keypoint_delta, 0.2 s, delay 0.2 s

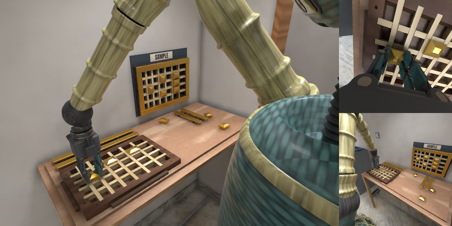R -286 469 563, 0 100 1, 75 0 66, 33. Camera 533, -1 41 91, 100 3 0

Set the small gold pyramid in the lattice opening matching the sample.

R500510500524501522475501478
